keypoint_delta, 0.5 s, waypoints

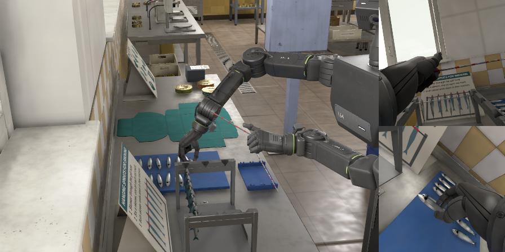R -9 799 1571, 13 99 -11, -98 12 -14, 13, tips 13 26 104, 20 52 105, 6 52 105, -8 34 48, -18 34 43. L 152 603 1281, -74 53 41, 66 67 33, 0, tips 45 -84 65, 19 -39 47, 4 -37 45, -10 -36 41, -24 -37 43. Base. Camera 890, -1 39 92, 100 2 0

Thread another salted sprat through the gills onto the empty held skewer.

R471448543568425395598432393t501510497i499494498m500495498r499501499l500501499 L500500500t500500500i500499499m500499499r500499499l500500500 B500500500
